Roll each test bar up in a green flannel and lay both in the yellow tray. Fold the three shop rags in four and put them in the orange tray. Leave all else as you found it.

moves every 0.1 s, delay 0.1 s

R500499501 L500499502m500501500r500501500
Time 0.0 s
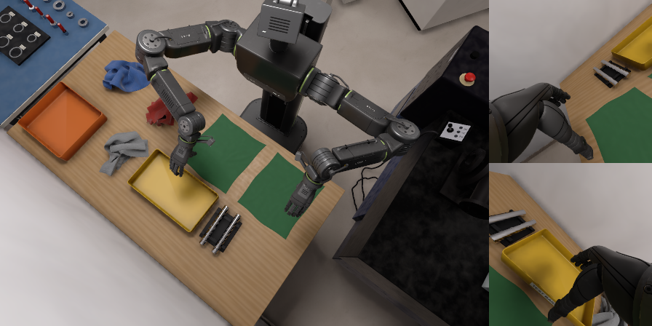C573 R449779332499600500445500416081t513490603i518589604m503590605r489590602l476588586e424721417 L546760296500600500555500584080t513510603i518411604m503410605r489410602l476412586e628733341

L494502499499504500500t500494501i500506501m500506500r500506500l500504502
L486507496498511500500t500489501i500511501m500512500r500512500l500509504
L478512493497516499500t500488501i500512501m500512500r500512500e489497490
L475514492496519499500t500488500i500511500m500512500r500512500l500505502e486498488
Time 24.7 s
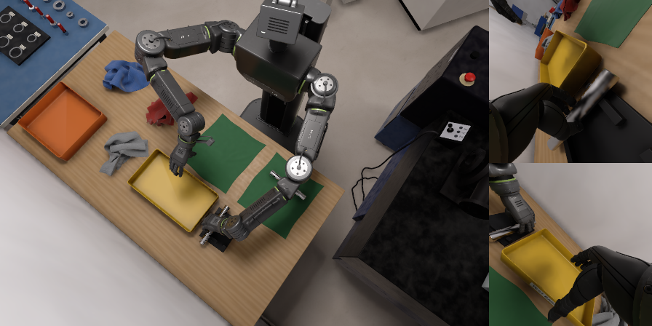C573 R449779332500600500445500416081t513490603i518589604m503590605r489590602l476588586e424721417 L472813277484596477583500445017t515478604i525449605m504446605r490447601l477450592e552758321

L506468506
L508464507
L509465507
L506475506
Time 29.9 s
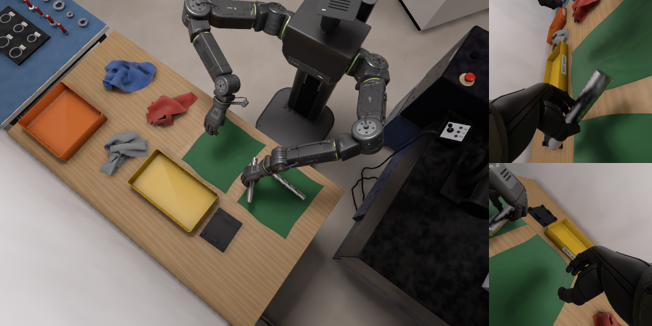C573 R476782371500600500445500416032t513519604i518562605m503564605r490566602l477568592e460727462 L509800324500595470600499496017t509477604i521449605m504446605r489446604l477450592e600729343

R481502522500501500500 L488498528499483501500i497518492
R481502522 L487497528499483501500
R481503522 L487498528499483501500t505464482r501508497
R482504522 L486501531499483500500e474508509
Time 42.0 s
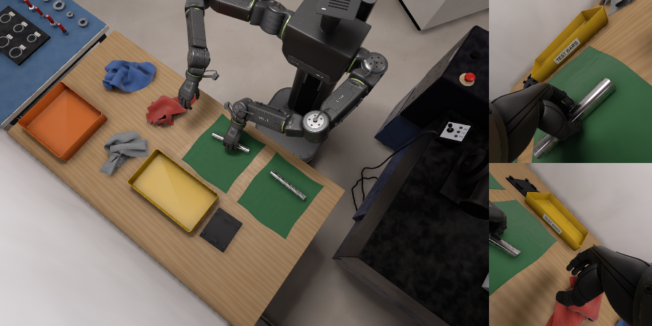C573 R450788401500600500445500417039t513513605i518565606m503566605r490566602l477568592e461742497 L487817368500600500551500586018t514476604i520444605m503445605r490445602l477448592e568754359

L501494501500504500500e504507497
L502495500500507500500e506508495
L502497501500510500500e508508494
L502497500500510500500
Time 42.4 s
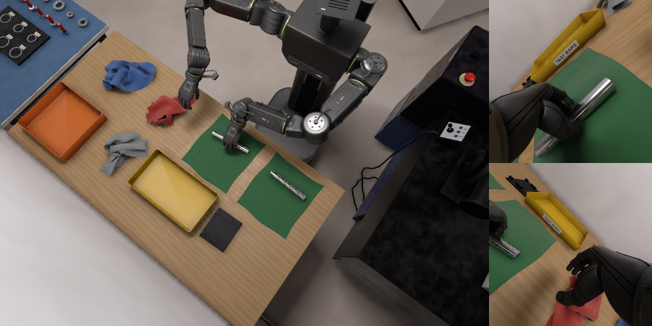C573 R450788401500600500445500417039t513513605i518565606m503566605r490566602l477568592e461742497 L487816368500600500554500584018t514476604i520445605m503445605r490445602l477448592e569756358

L502498501500508500500e506509496
L502499501
L502501500t502465482m501511495r500504499
L501500500
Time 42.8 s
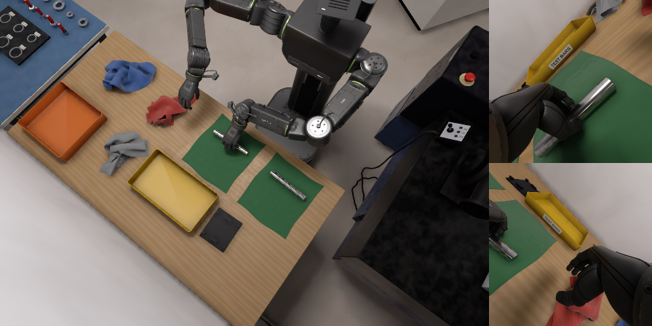C573 R450788401500600500445500417039t513513605i518565606m503566605r490566602l477568592e461742497 L487817368501600500563500578018t514476604i520445605m503445605r490445602l477448592e571759356

hold
hold
L502497500
L502495500
L502495500500504501500e502493497
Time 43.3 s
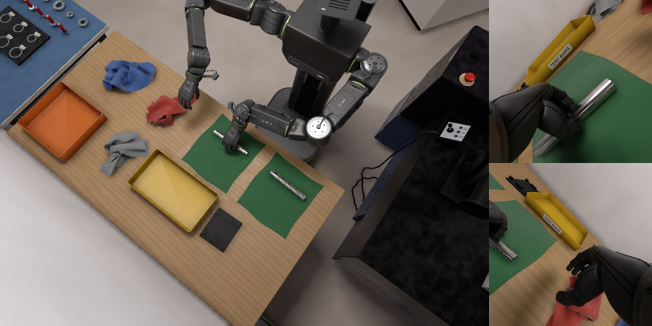C573 R450788401500600500445500417039t513513605i518565606m503566605r490566602l477568592e461742497 L487817368501600500563500578018t514476604i520445605m503445605r490445602l477448592e571759356

L502496500500507501500e503490496
L502497500500507500500e502490497
L502499500
hold
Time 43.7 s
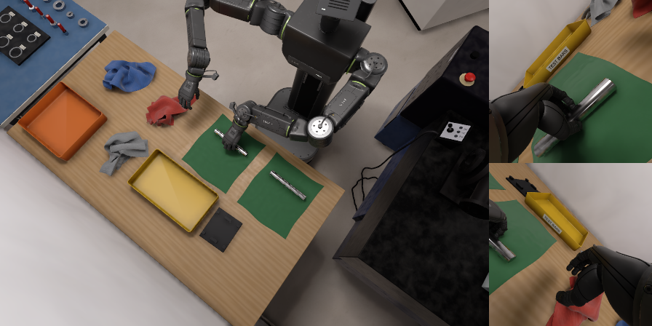C573 R450788401500600500445500417039t513513605i518565606m503566605r490566602l477568592e461742497 L488817368501600500568500573018t514476604i520445605m503445605r490445602l477448592e572756355

L501500500
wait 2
Lt500472489i497517494m501508497r500503499
Lt500490497i499506498m500503499r500501500
Lt500501500i501500500m500499500r500499500
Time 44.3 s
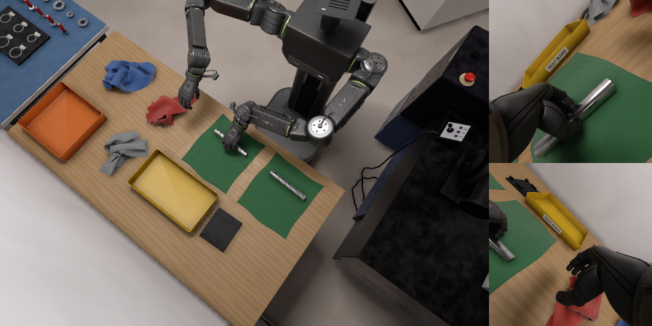C573 R450788401500600500445500417039t513513605i518565606m503566605r490566602l477568592e461742497 L487817368501600500568500573019t514476604i519445605m504445605r490445602l477448592e572756355

Lt500501500i501499500r500498500l500498500
Lt500501500i501498500m500498500r500497500l500497500
Lt500501500i500498500m500497500r500497500l500496500
Lt499505499i500494500m500494500r500494500l500493500
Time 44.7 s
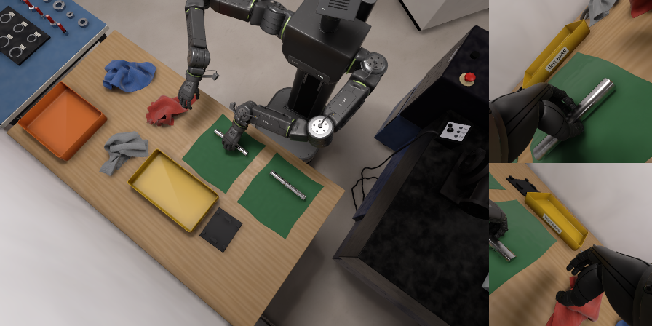C573 R450788401500600500445500417039t513513605i518565606m503566605r490566602l477568592e461742497 L487817368501600500568500573023t514479605i520443605m503444605r490443602l477446592e572756355

Lt499508500i499493500m500493500r500494500l500490500
Lt499506500i498495500m500496500l500491500
L502499501t499502500i498499500m500498500
hold
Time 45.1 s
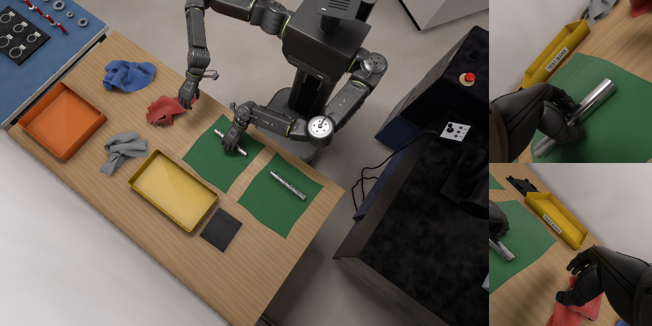C573 R450788401500600500445500417039t513513605i518565606m503566605r490566602l477568592e461742497 L487817368501600500568500573037t513486604i519436605m503437605r490437602l477435592e572756355

hold
hold
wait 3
L501492500
L501484500e500485499
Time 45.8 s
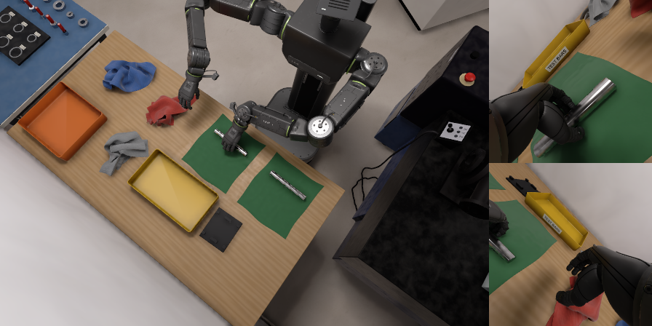C573 R450788401500600500445500417039t513513605i518565606m503566605r490566602l477568592e461742497 L488817368501600500568500573036t513485604i518437605m503436605r490437602l477434592e572756355

L501478500e498476500
L501478501e499478500
L501484501e499487500
Le500495500
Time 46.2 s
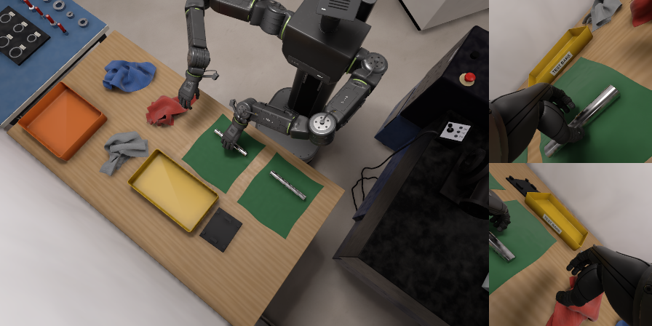C573 R450788401500600500445500417039t513513605i518565606m503566605r490566602l477568592e461742497 L488810368500600500568500573036t513485604i518437605m503436605r490436602l477434592e572749355

hold
hold
hold
R513507497500501500500t500505500i500494500m500495500r500495500l500496500 L513498499500499501500t500499500i499501500r500503500l500504500e506492495
R525515494500502500500 L525498498500498501500t500490499i499506499m500503499e513485490
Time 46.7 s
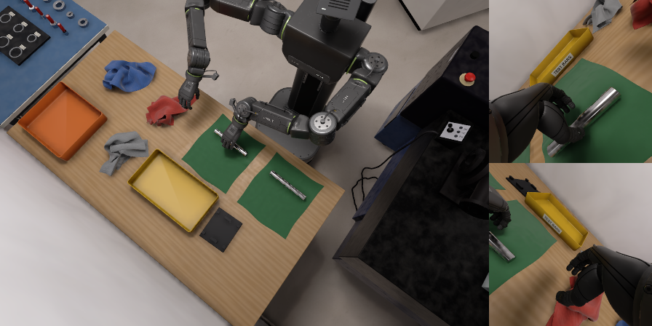C573 R450788401500600500445500417039t513513605i518565606m503566605r490566602l477568592e461742497 L487809368501600500568500573036t513485604i518437605m503436605r490436602l477434592e572749355

R535520492499503501500m500495500r500495500l500496500 L534498497500497501500t500498500i500502500m500502500r500501500l500501500e518483487
R538522491499504501500t500504499i500497499m500499499l500497500 L536498496500497500500t500493499i500504499m500502500r500501500l500501500e519480488
R538522491499504500500t501510498i500494499m500497499 L536498496500497500500t501483495i500509498m500505499e518480490
R537522491499504500500t500501500i500501500m500499500 L535497497499497500500t500499500i500501500m500501500e519483490
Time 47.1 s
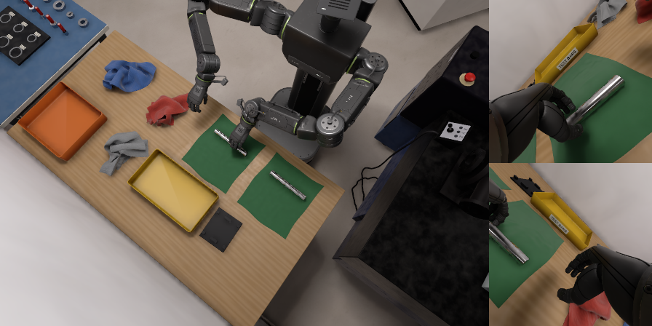C573 R460794399499600500442499419029t513518604i518559605m503560605r490561602l477563592e459742493 L497809367499600499566501575028t513480604i518440605m503438605r490439602l477437592e578743351

R536522491499503500500e494494469 L536497497499497500500t500493499i500504500m500503500e520486491
R536523491499503500500 L535499497500497499500t499511503i500495501m500499501e520485491
R531524493i500501500 L528505498500498499500i500496501e512486496
R525526496500501500500t500499500 L520511499e506493498
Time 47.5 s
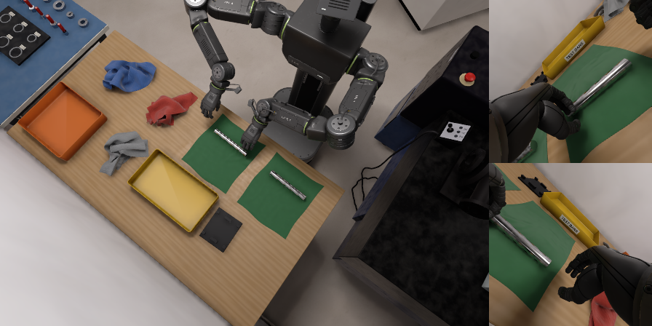C573 R473803395499600499438498422027t513520604i518560605m503559605r490560602l477562592e457740480 L510808366499600499563502578020t513475604i518443605m503441605r490440602l477438592e586736347

R520527498 L514515501e503501498
R517526499 L512515501t500501500e503506497
R513518499 L509511501e503506497
R508509499 Le501503499
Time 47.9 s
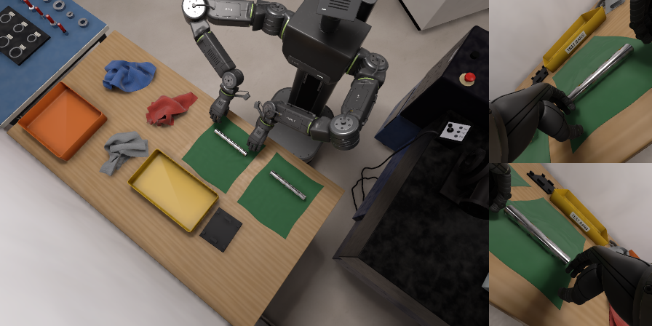C573 R480813394499600499438498422027t513519604i518560605m503559605r490560602l477562592e456743473 L515813366499600498563502578028t512481604i518440606m503440605r490440602l477438592e587737346

hold
L501500501
hold
hold
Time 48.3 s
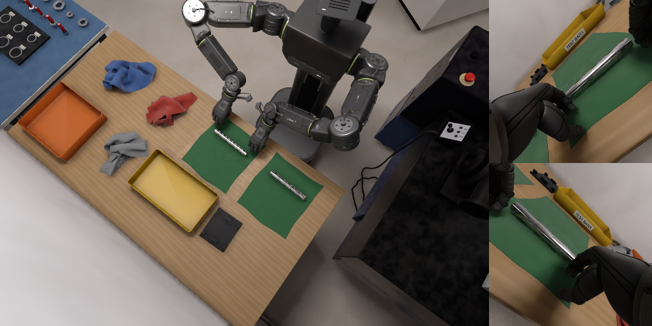C573 R481814394499600499438498422028t513519604i518560605m503559605r490560602l477562592e456743472 L515814366499600498563502578028t512481604i518440606m503440605r490440602l477438592e587737346

hold
hold
R501499500
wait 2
R500502499 L501502499
R500505499 L501505499
R500507498 L500507499
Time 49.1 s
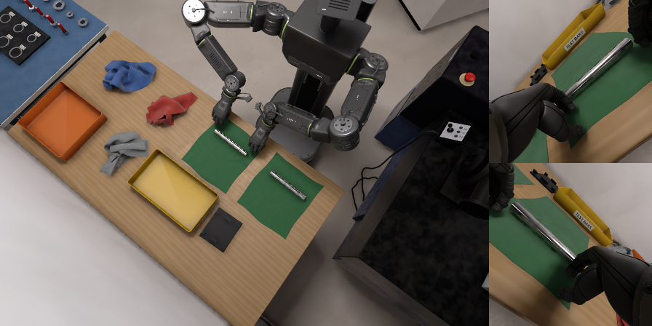C573 R481815394499600499438498422028t513519604i518560605m503559605r490560602l477562592e456743472 L515815366499600498563502578028t512481604i518440606m503440605r490440602l477438592e586738346

R500507498 L500507499
R500506499 L500506499
R501505500 L501505500
R501504500 L501504500
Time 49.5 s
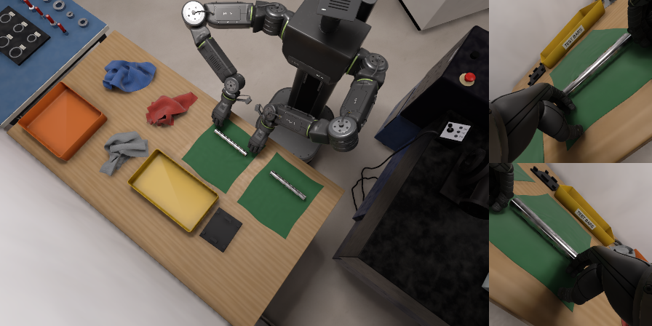C573 R481817393499600499438498422028t513519604i518560605m503559605r490560602l477562592e456744471 L515817366500600498563502578028t512481604i518440606m503440605r490440602l477438592e586739346

R501503500 L501503500
L501502500
hold
hold
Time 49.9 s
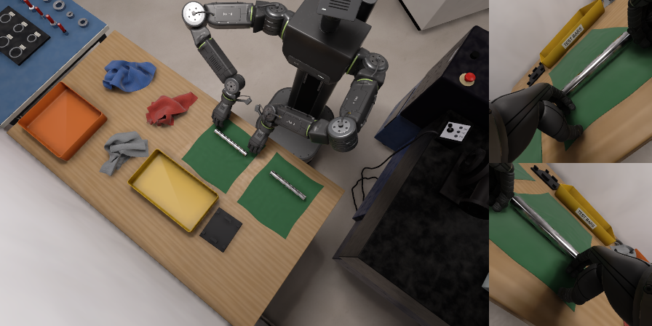C573 R481818393499600499438498422027t513519604i518560605m503559605r490560602l477562592e456745470 L515818366499600498563502578028t512481604i518440606m503440605r490440602l477438592e586740346

R500501499t500504500i500495500m500495500r500495500l500495500 L501501499t500495500i500506500m500505500r500504500l500504500
R499501498 L500501498
R499501498t500504500i500495500m500495500r500495500l500495500 L499501497i500506500m500505500r500504500l500505500
R498501497t500504500i500495500m500495500r500494500l500495500 L499501497t500496500i500506500m500505500r500504500l500505500
R498501497t500504500i500495500m500495500r500495500l500495500 L499501497t500496500i500506500m500505500r500504500l500506500
